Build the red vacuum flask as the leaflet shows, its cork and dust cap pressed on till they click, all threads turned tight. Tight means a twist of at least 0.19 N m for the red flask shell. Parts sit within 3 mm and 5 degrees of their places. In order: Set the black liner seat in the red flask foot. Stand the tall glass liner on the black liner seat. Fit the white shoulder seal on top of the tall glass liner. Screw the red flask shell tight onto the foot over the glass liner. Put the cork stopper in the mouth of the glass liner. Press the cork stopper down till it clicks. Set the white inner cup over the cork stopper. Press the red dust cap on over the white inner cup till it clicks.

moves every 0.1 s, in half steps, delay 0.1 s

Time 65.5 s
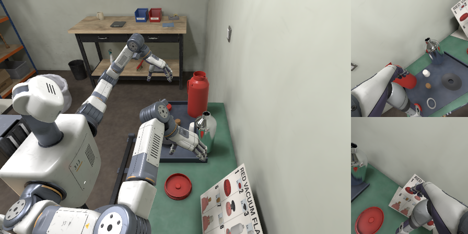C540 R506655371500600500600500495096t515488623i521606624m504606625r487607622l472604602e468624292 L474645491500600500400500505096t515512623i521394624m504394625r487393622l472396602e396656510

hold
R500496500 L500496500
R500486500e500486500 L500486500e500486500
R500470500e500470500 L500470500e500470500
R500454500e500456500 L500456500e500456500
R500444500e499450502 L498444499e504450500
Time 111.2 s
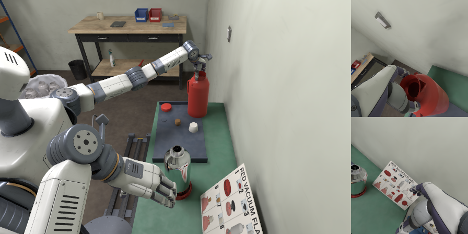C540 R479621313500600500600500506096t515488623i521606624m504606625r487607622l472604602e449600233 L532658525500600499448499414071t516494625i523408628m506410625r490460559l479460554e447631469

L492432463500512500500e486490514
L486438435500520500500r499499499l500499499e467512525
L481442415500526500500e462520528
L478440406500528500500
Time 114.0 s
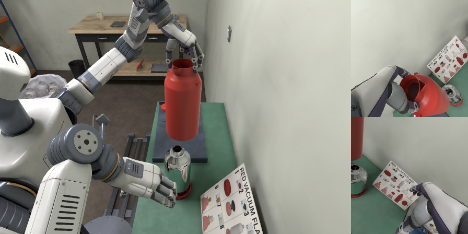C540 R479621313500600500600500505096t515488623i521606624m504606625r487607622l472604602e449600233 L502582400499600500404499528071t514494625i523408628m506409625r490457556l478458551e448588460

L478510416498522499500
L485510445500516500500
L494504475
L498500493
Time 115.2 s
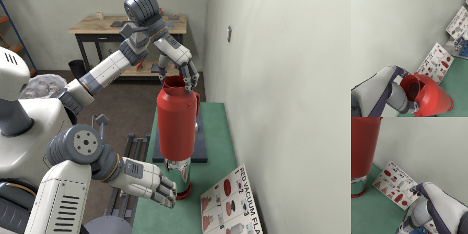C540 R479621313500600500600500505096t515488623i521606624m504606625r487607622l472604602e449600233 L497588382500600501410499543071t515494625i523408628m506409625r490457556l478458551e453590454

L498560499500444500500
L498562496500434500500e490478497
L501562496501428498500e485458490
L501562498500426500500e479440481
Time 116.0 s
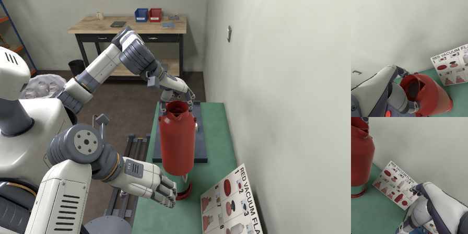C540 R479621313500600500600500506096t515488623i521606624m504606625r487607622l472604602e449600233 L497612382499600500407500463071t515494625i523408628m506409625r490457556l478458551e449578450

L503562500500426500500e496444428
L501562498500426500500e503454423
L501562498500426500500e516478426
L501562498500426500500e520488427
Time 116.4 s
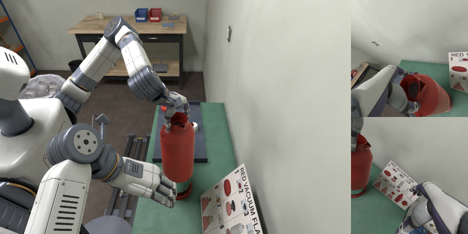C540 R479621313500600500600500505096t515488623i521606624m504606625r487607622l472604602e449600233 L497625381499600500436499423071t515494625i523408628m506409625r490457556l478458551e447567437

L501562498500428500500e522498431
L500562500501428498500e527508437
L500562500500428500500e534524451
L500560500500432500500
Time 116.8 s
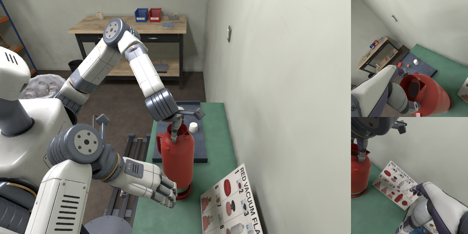C540 R479621313500600500600500505096t515488623i521606624m504606625r487607622l472604602e449600233 L497638381499600500481500402071t515494625i523408628m506409625r490457556l478458551e452566424

L500552500500448500500
L500546500500466500500
L500540500500484500500
L498536499
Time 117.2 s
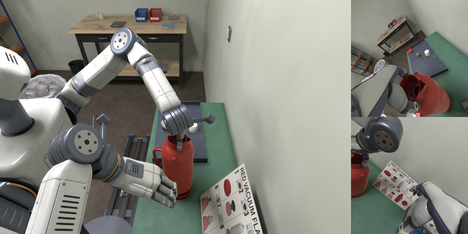C540 R479621313500600500600500506096t515488623i521606624m504606625r487607622l472604602e449600233 L498649381500600500517500402071t515494625i523408628m506409625r490457556l478458551e458572418

L498524499
hold
hold
hold
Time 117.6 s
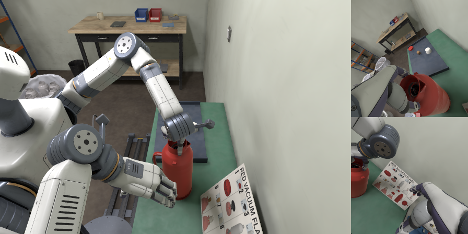C540 R479621313500600500600500506096t515488623i521606624m504606625r487607622l472604602e449600233 L497654381500600500520500402071t515494625i523408628m506409625r490457556l478458551e460575418

hold
hold
hold
L497496500
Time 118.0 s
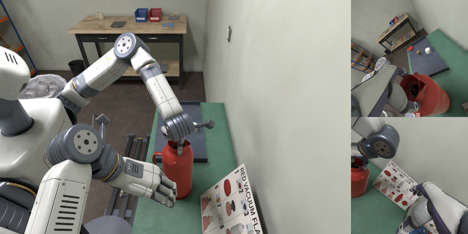C540 R479621313500600500600500506096t515488623i521606624m504606625r487607622l472604602e449600233 L497654381500600500520500402071t515494625i523408628m506409625r490457556l478458551e460575418

hold
hold
hold
hold
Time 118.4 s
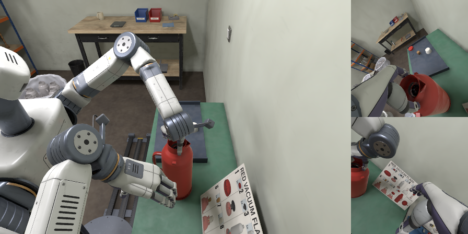C540 R479621313500600500600500506096t515488623i521606624m504606625r487607622l472604602e449600233 L497653381500600500520500402071t515494625i523408628m506409625r490457556l478458551e460575418

L500504500
L500510500
L500514500500508500500
L500516500500524500500
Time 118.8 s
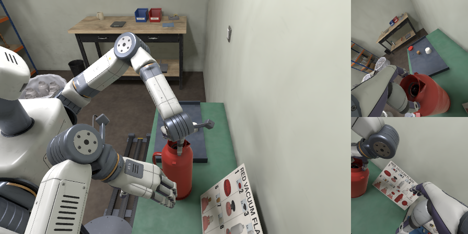C540 R479621313500600500600500505096t515488623i521606624m504606625r487607622l472604602e449600233 L497654381500600500520500402071t515494625i523408628m506409625r490457556l478458551e460575418

L497514500500536500500
L497514500500540500500
L497512500500554500500
L499512502502578501500
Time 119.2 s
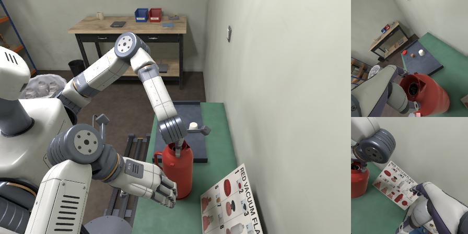C540 R479621313500600500600500506096t515488623i521606624m504606625r487607622l472604602e449600233 L497657381500600500500500400071t516494625i523407628m506410625r490457556l478458551e460575420

L499508502500596503500t499467495i499508501m501522497
L498508503500604503500
L498508503499606502500
L498508503500608500500
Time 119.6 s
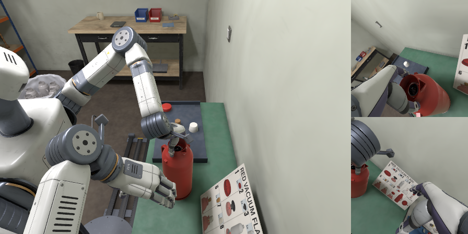C540 R478621313500600500600500506096t515488623i521606624m504606625r487607622l472604602e449600232 L497657381499600500445500416071t515494625i523407628m506410625r490457556l478458551e456573429

L498508503500606500500
L498508503500608500500
L500508503499606502500
L500510503499606502500
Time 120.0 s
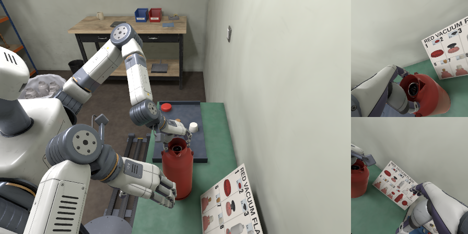C540 R478621313500600500600500506096t515488623i521606624m504606625r487607622l472604602e449600232 L497657382500600501404500473071t515494625i523407628m506409625r490457556l478458551e449577448

L499510504499606502500
L499510504499608502500
L500510503499608502500
L502510501498602503500
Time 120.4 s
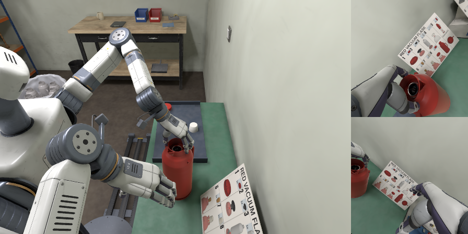C540 R478621313500600500600500506096t515488623i521606624m504606625r487607622l472604602e449600232 L496657382500600501410499543071t514494625i523407628m506409625r490457556l478458551e441586465

L502508501498602503500
L503510502499608502500
L503510502500612500500
L502510501500610500500
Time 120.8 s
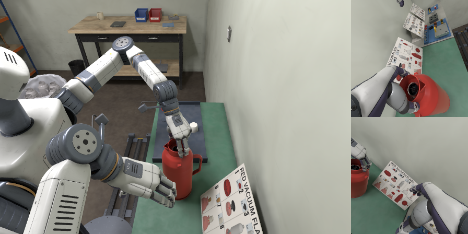C540 R478621313500600500600500505096t515488623i521606624m504606625r487607622l472604602e449600233 L497658382501600501458499591071t514494625i523407628m506409625r490457556l478458551e441598470

L503510500500608503500
L501510498500608503500t502467496i498507501
L501510498500608503500
L501510498500608503500
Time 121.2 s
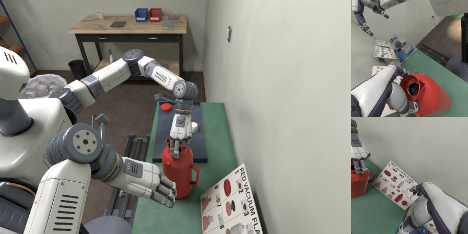C540 R478621313500600500600500505096t515488623i521606624m504606625r487607622l472604602e449600233 L497658382502600500529499596071t514494625i523407628m506409625r490457556l478458551e452609464

L501510498500606503500
L500510497502606501500
L500510497502608501500
L500508497502608501500
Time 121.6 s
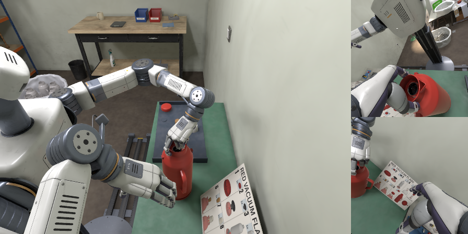C540 R479621313500600500600500505096t515488623i521606624m504606625r487607622l472604602e449600233 L498658382502600499584499554071t514494625i523407628m506410625r490457556l478458551e463613449

L500508497502606501500
L500508497503608500500
L498508496503606500500
L498508499503608500500
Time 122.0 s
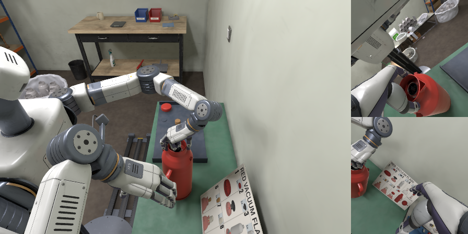C540 R479621313500600500600500505096t515488623i521606624m504606625r487607622l472604602e449600233 L498658382501600498599499485071t515494625i523407628m506410625r490457556l478458551e469612435

L498508499502596501500
L500508500502580501500
L500508500502554501500
L499508502502526501500
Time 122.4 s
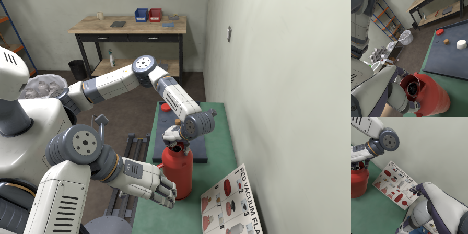C540 R478621313500600500600500506096t515488623i521606624m504606625r487607622l472604602e449600233 L498658381500600499570499429071t516494625i523407628m506410625r490457556l478458551e469599427

hold
hold
L500504500500500500500t499476498i500505501m500515499e497486495
L500500500t500493500i500501500m500505500e495486496
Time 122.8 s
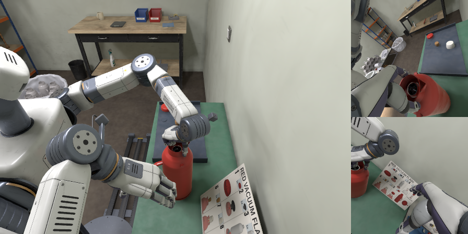C540 R479621313500600500600500506096t515488623i521606624m504606625r487607622l472604602e449600233 L497658381500600499561500421071t516494625i523407628m506410625r490457556l478458551e469598426

Lt500501500i500499500m500499500
L500498500t500503500i500497500m500497500
L500486500501500498500t500506500i500497499m500494500r500500501e497484495
L498470499501498498500t500513499i500494499m500488500r500503503l500501501e492468491
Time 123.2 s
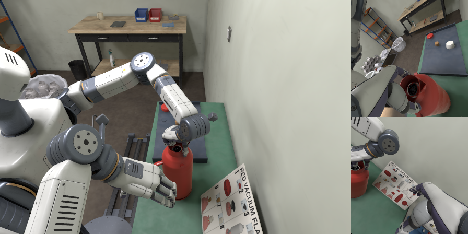C540 R479621313500600500600500505096t515488623i521606624m504606625r487607622l472604602e449600233 L497658381500600499561500421077t516498625i523404627m506408626r490457556l478458551e468596425

L498458499501486498500i500490497m500491500r500502506l501502505e488460490
L498458499500468500500t499505500r500501504l501501504e489466491
L500472500500436500500r500500506l501501506e494484501
L502490501500408500500e498502516
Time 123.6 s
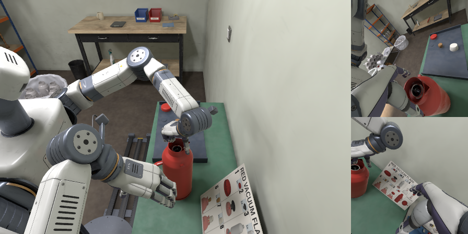C540 R479621313500600500600500506096t515488623i521606624m504606625r487607622l472604602e449600233 L497651381501600500569500427096t515510624i523397625m506397626r490460561l479460554e466589424

L503500502499390502500i501501500r500500504l500501504e495510532
L502502504499384502500l500500502
L499500502499384502500e483502560
L497500500500384500500e478516582
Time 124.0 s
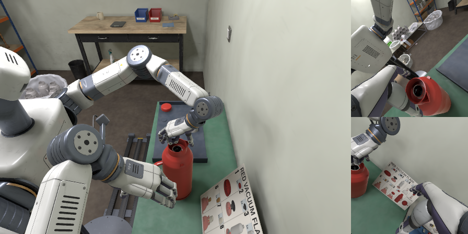C540 R479621313500600500600500505096t515488623i521606624m504606625r487607622l472604602e449600233 L498650381500600500599500487095t515509624i524400626m506397626r490460566l479461559e465590429

L497500500500384500500e473540601
L499500502500384500500i500496499e468558610
L500500503498384499500
L502500501498384499500
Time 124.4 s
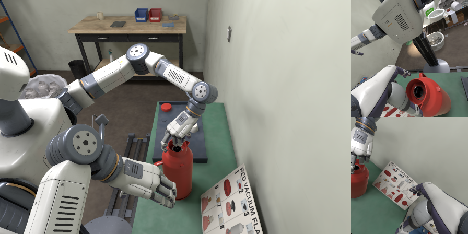C540 R479621313500600500600500506096t515488623i521606624m504606625r487607622l472604602e449600232 L497650381500600501579500561094t515509624i524401626m506397626r490460566l479461560e460596447

L500500500498384499500
L498500499498384499500e428470568
L498498499500386497500
L498498499500390497500e432426525
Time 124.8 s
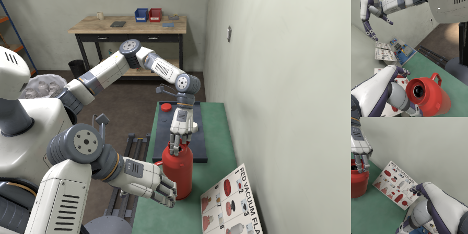C540 R479621313500600500600500506096t515488623i521606624m504606625r487607622l472604602e449600232 L498650381499600501513499599096t515509624i524398626m506397626r490460566l479461560e448595463

L498500499498398499500
L498500499498408499500e448394472
L497500498500418500500
L500498497500426500500
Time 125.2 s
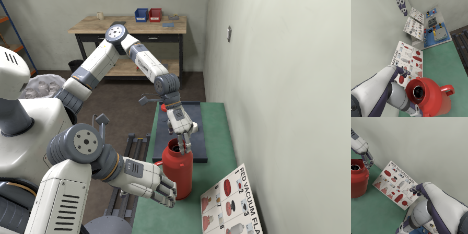C540 R479621313500600500600500505096t515488623i521606624m504606625r487607622l472604602e449600232 L497650381500600500447500585096t515509624i524398626m506397626r490460566l479461560e437580464

L500498500500434500500
L500500500500436500500e475420416
L499500502500436500500e489454437
L500500500500428500500e507484462
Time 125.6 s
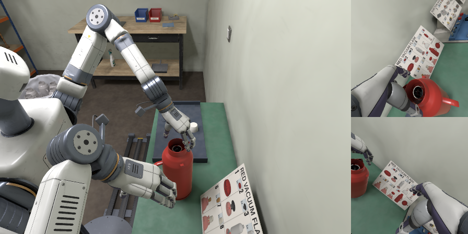C540 R479621313500600500600500505096t515488623i521606624m504606625r487607622l472604602e449600233 L497650381500600500414500552096t515509624i524398626m506397626r490460566l479461560e430559448

L503500500500422500500e523502478
L503502500500414500500e542518483
L503500500500400500500e562532478
L501500498500390500500e568530457
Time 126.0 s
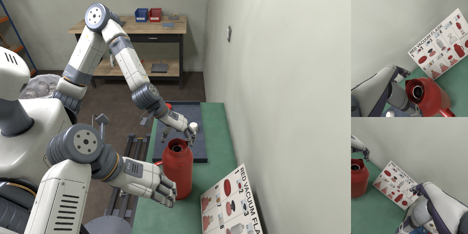C540 R479621313500600500600500506096t515488623i521606624m504606625r487607622l472604602e449600233 L497650382500600500400500503096t515509624i524398626m506397626r490460566l479461560e434558442

L500500497500384500500
L500500497500384500500
L500500497500382500500e562530429
L497502498500404500500e560546461
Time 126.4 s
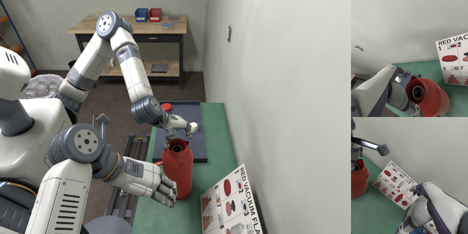C540 R479621313500600500600500506096t515488623i521606624m504606625r487607622l472604602e449600233 L498650382500600500425500434096t515509624i524398626m506397626r490460566l479461560e445561430

L499504502500444503500
hold
hold
L497498500500500500500
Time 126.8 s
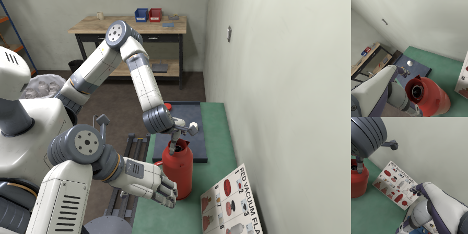C540 R479621313500600500600500506096t515488623i521606624m504606625r487607622l472604602e449600233 L498650381500600500461500408096t515509624i524398626m506397626r490460566l479461560e453567424

L498500499t500495500i500502500m500504500
L500512500i500503500
L500524503t500495500i500503500m500504500e515520507
L499530504t500495500i500504500m500504500e521530512
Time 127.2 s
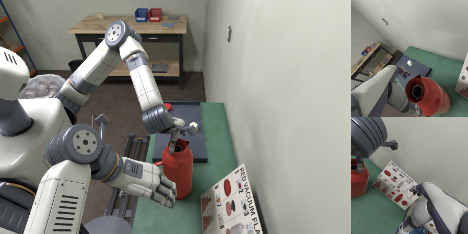C540 R479621313500600500600500506096t515488623i521606624m504606625r487607622l472604602e449600233 L497650381500600500461500408089t515504624i524400626m506400626r490460566l479461560e453568424

L499530502t500495500i500504500m500504500e521530512
L500524500t500495500i500503500m500504500e515522504
L498520499t500495500i500503500m500504500
L498512499t500495500i500503500m500505500
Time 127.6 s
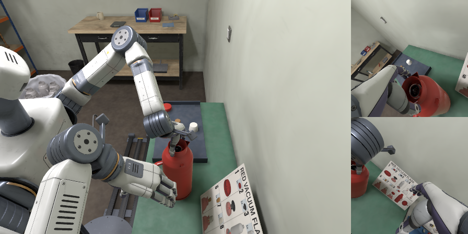C540 R479621313500600500600500506096t515488623i521606624m504606625r487607622l472604602e449600233 L497656382500600500461500408078t515498624i524405626m506405626r490460566l479461560e457573426

Lt500495500i500503500m500505500
Lt500499500i500503500m501500500
Lt500501500i500503500
Li500503500
Lt500499500i500499500
Lt500487500i500504500m499506499r500500499l500500499
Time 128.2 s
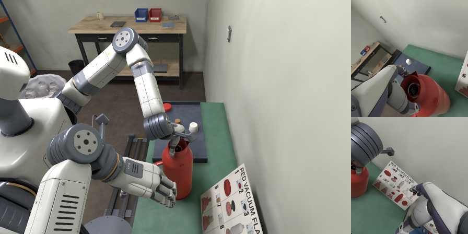C540 R479621313500600500600500506096t515488623i521606624m504606625r487607622l472604602e449600233 L497657382500600500461500408072t515496624i524410626m507408626r490460566l479461560e457574426

Lt501473498i499511500m499512499r500500497l500500497
Lt502464494i499518499m499518497l501500497
Lr500500497
Lt503464493i499519499m500519497r500500497l501499498
Ll501500498
